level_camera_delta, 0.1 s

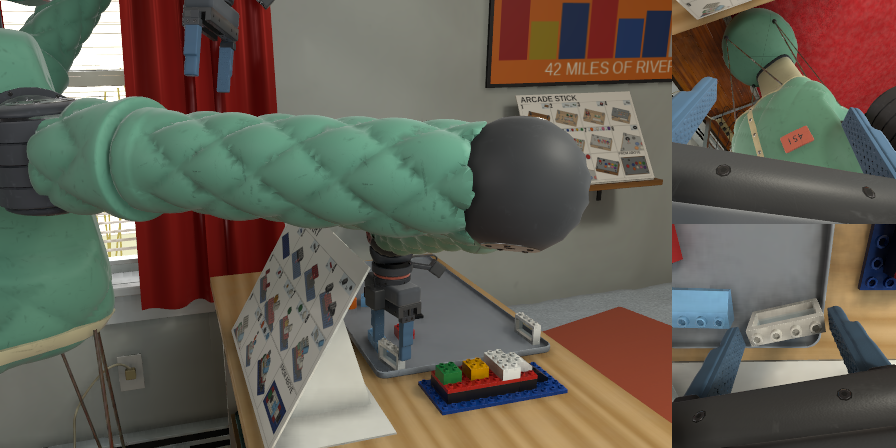R 90 489 973, 0 100 0, 48 0 -88, 73. L -205 26 994, -9 97 -24, -21 -26 -94, 110. Base. Camera 1336, 0 27 96, 100 2 0

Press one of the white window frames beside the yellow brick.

R500505500500500500500 L500500500 B500500500
